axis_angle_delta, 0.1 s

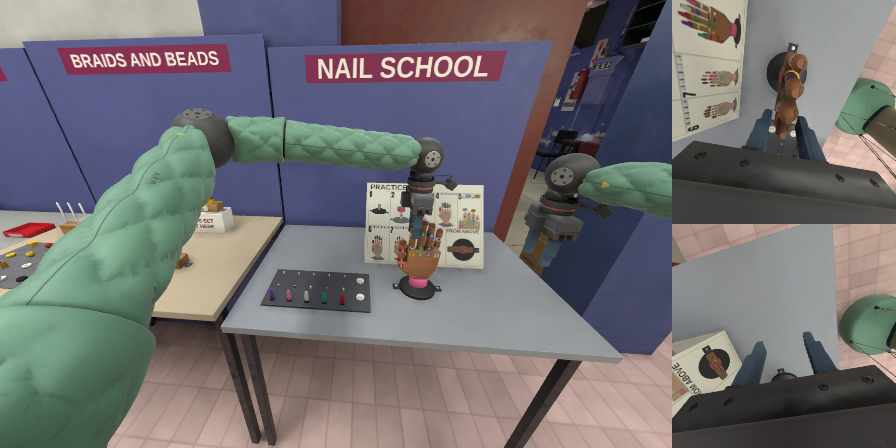R 811 -265 181, 0 0 -100, -97 -25 0, 53. L 789 38 205, 0 -1 -100, -96 -27 0, 34. Camera 144 31 522, 84 32 -44, 35 -94 0

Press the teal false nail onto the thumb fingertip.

right position: 0.0 0.0 0.0; rotation: -0.94 0.26 0.20 0.1
left position: 0.0 0.0 0.0
